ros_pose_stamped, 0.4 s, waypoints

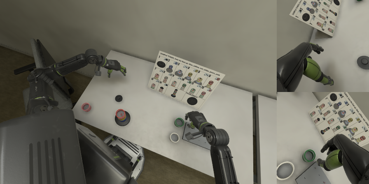R 456 -261 152, 0 2 -100, 72 69 1, 11, tips 15 28 124, 15 65 125, 7 44 74, -10 40 66, -22 40 59. L 461 282 156, 1 0 -100, -75 67 0, 93, tips 15 8 124, 24 -101 125, 6 -101 125, -9 -40 66, -21 -39 59. Base. Camera 161 -123 877, 35 26 -90, 59 -81 0
right_pose: {position: {x: 0.4560, y: -0.2613, z: 0.1525}, orientation: {x: -0.394, y: -0.919, z: -0.008, w: 0.003}}
right_gripper: {position: 0.0110}
right_thumb: {thumb_x: 0.0149, thumb_y: 0.0284, thumb_z: 0.1241}
right_index: {index_x: 0.0154, index_y: 0.0654, index_z: 0.1255}
right_middle: {middle_x: 0.0066, middle_y: 0.0435, middle_z: 0.0740}
right_ring: {ring_x: -0.0096, ring_y: 0.0402, ring_z: 0.0662}
right_little: {little_x: -0.0216, little_y: 0.0395, little_z: 0.0593}
left_pose: {position: {x: 0.4612, y: 0.2821, z: 0.1559}, orientation: {x: -0.409, y: 0.912, z: 0.000, w: 0.004}}
left_gripper: {position: 0.0935}
left_thumb: {thumb_x: 0.0151, thumb_y: 0.0075, thumb_z: 0.1241}
left_index: {index_x: 0.0236, index_y: -0.1011, index_z: 0.1253}
left_middle: {middle_x: 0.0064, middle_y: -0.1009, middle_z: 0.1254}
left_ring: {ring_x: -0.0095, ring_y: -0.0402, ring_z: 0.0656}
left_little: {little_x: -0.0214, little_y: -0.0391, little_z: 0.0593}
base: {forward: 0.0000, left: 0.0000, turn_left: 0.000}

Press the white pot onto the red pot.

right_pose: {position: {x: 0.4633, y: -0.2751, z: 0.1513}, orientation: {x: -0.406, y: -0.914, z: -0.004, w: 0.003}}
right_gripper: {position: 0.0107}
right_thumb: {thumb_x: 0.0148, thumb_y: 0.0284, thumb_z: 0.1241}
right_index: {index_x: 0.0152, index_y: 0.0658, index_z: 0.1255}
right_middle: {middle_x: 0.0066, middle_y: 0.0436, middle_z: 0.0741}
right_ring: {ring_x: -0.0096, ring_y: 0.0402, ring_z: 0.0663}
right_little: {little_x: -0.0214, little_y: 0.0394, little_z: 0.0586}
left_pose: {position: {x: 0.4611, y: 0.2822, z: 0.1558}, orientation: {x: -0.409, y: 0.912, z: 0.001, w: 0.003}}
left_gripper: {position: 0.0937}
left_thumb: {thumb_x: 0.0150, thumb_y: 0.0077, thumb_z: 0.1240}
left_index: {index_x: 0.0235, index_y: -0.1009, index_z: 0.1250}
left_middle: {middle_x: 0.0063, middle_y: -0.1017, middle_z: 0.1255}
left_little: {little_x: -0.0212, little_y: -0.0392, little_z: 0.0593}
base: {forward: 0.0000, left: -0.0002, turn_left: 0.000}
